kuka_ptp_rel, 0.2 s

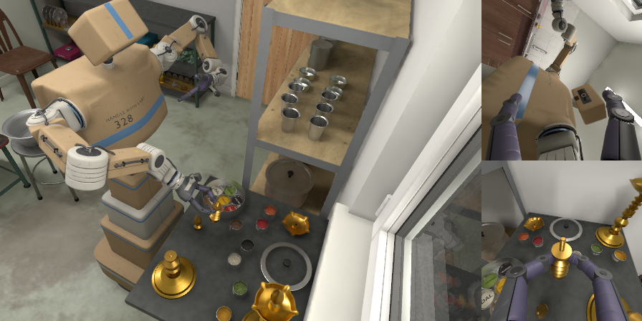R joints 105 24 -120 116 -43 -49 -114, 518 -128 242, 78 20 -59, 25 -97 0, 14, tips 0 -16 145, 0 14 146. L joints 53 102 -93 132 18 71 -84, 181 237 407, -7 -97 21, 51 15 84, 126, tips 0 75 146, 0 -74 147. Torso joints 569. Base. Camera 837 -690 1119, -28 65 -70, 89 45 7

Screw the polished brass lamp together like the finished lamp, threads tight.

R: PTP_REL {A1 4.21, A2 3.28, A3 -1.31, A4 6.86, A5 -9.24, A6 -1.19, A7 12.35}
R: GRIP(0.4)
R: SET_thumb({thumb_x 0.0, thumb_y 2.2, thumb_z -1.0})
R: SET_index({index_x 0.0, index_y -2.6, index_z -2.0})
L: PTP_REL {A1 0.09, A2 0.08, A3 0.04, A4 0.04, A5 0.13, A6 0.02, A7 0.24}
SET_torso({t1 -0.8})
